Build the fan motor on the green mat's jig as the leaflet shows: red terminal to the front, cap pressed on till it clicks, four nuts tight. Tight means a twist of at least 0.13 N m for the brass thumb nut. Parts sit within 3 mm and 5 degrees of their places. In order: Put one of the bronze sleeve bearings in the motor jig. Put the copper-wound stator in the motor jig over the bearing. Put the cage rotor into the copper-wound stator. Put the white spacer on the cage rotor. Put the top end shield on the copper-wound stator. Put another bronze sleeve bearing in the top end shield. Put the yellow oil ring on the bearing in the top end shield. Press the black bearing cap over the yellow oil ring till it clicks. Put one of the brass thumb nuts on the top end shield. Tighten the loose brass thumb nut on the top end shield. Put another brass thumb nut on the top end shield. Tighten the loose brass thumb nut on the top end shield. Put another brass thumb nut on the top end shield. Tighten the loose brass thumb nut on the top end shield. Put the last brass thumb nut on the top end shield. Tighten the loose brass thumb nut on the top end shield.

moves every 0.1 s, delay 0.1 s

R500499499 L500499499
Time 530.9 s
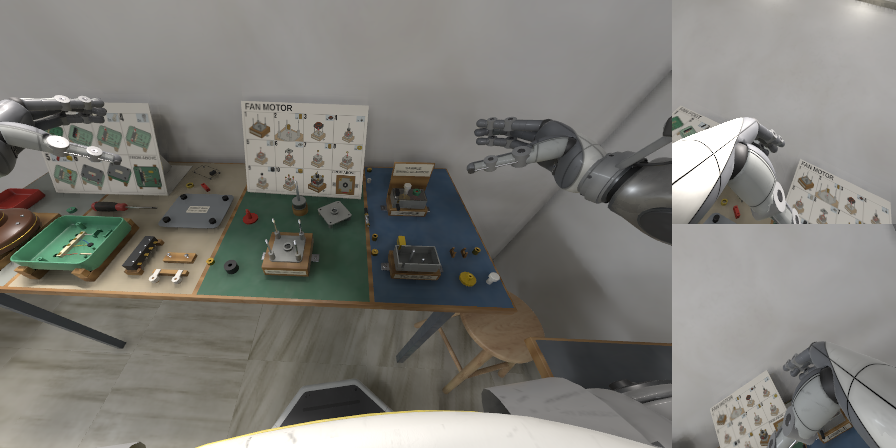C548 R563548340416528546546494589104t509490633i525612635m507613635r489613631e653574244 L399544346569538562551534421104t509510633i525388635m507387635r489387631e346548215 E493548

R500497499 L500497499
R500493499e500493500 L500492499e500493501
R501486499e500486499 L501485498e500486500
R501479498e500480500 L501478498e500480500
R500474498e501476503 L500474498e500475500
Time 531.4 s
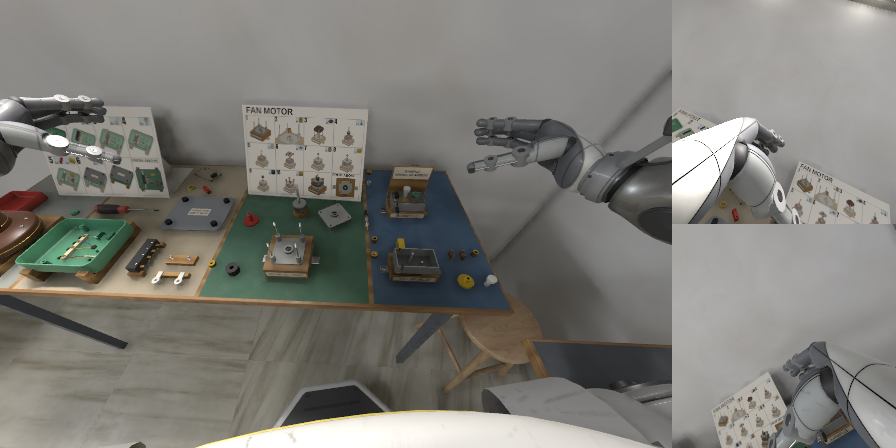C548 R563547340416528546546494589104t509490633i525612635m507613635r489613631e653573244 L399544346569538562551534421104t509510633i525388635m507387635r489387631e346548215 E493548

R500473499e501475503 L500474499e500474501
R500476499e500477501 L500477499e500477501
R500477499e500478500 L500476499e500478501
R500476499e500477500 L500475498e500477500
R501476499e500477500 L500476498e500477500
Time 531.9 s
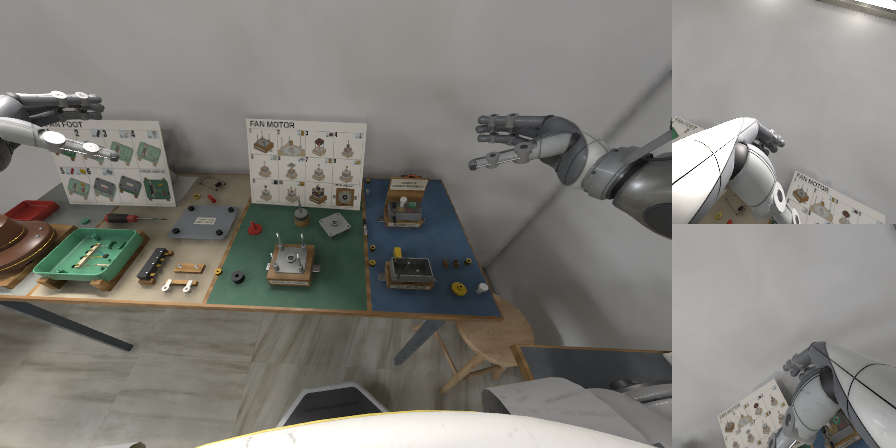C548 R563546340416528546546494589104t509490633i525612635m507613635r489613631e653572245 L399543346569538561551534421104t509510633i525388635m507387635r489387631e346547215 E493548

R501477498e500477500 L500477499e500477501
R500478498e500479500 L501478499e500479501
R500478499e500478501 L501477499e500478501
R500479499e500478500 L500478498e500479500
R500479499e500479500 L500479498e500480500
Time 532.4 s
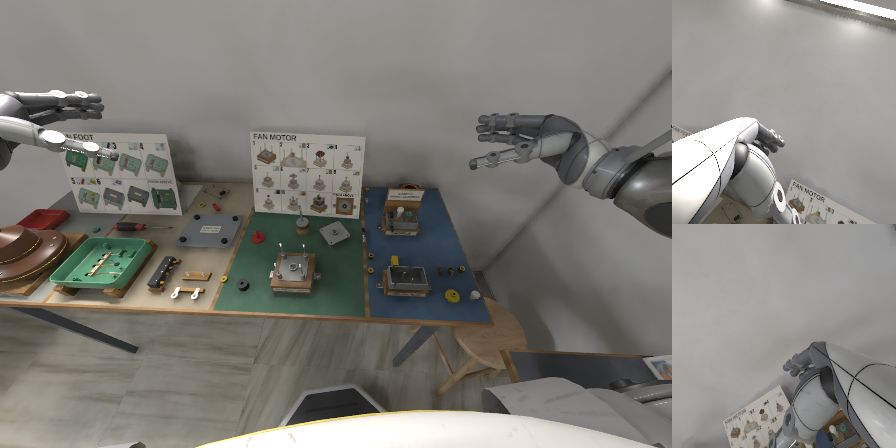C548 R563546340416528546546494589104t509490633i525612635m507613635r489613631e653572245 L399543346569538561551534421104t509510633i525388635m507387635r489387631e346546215 E493548

R500481498e499481499 L500482498e500483501
R501486499e499485498 L500486499e500487501
Le499494500
hold
hold
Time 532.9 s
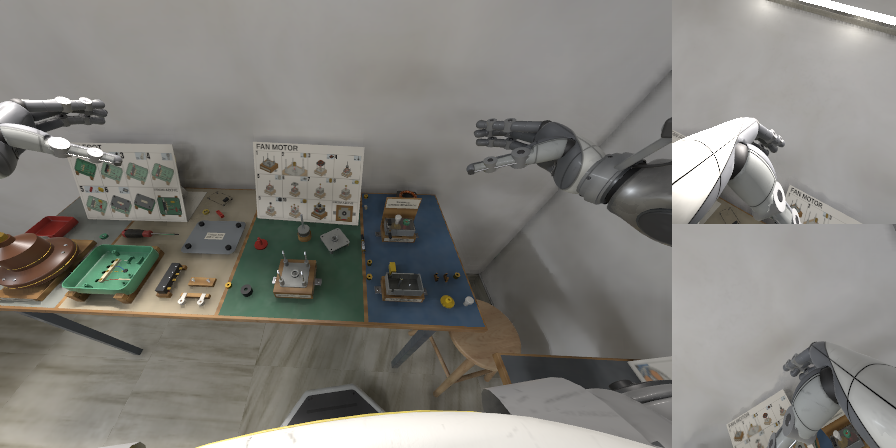C548 R563548340416528546546494589104t509490633i525612635m507613635r489613631e653574244 L399545346569538562551534421104t509510633i525388635m507387635r489387631e346549215 E493548

hold
hold
R500499498 B500501500
B499507497
B498519492
B496534485
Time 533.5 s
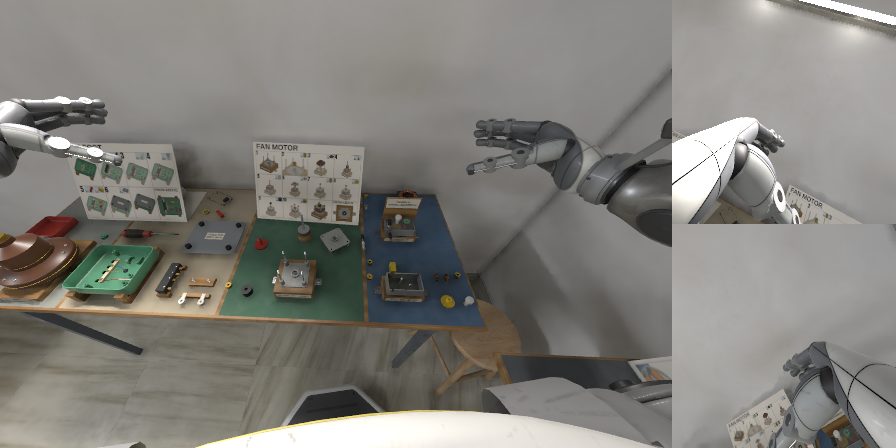C548 R563548340416528546546494589104t509490633i525612635m507613635r489613631e650574243 L399545346569539562551534421104t509510633i525388635m507387635r489387631e343549215 E493548

B495547480
B495556477
B495562475
B494563473
B494561473
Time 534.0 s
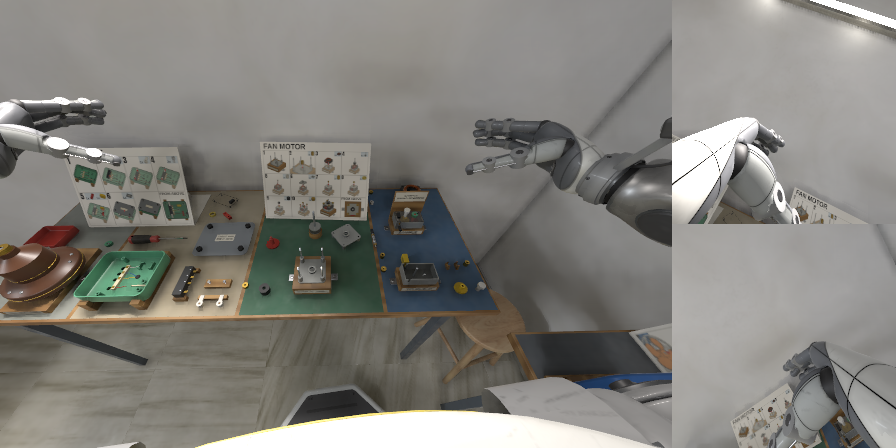C548 R563548340416528546546494589104t509490633i525612635m507613635r489613631e650574242 L399545346569538562552534421104t509510633i525388635m507387635r489387631e343549216 E493548

B495556476
B496547481
B496535485
B497521491
hold
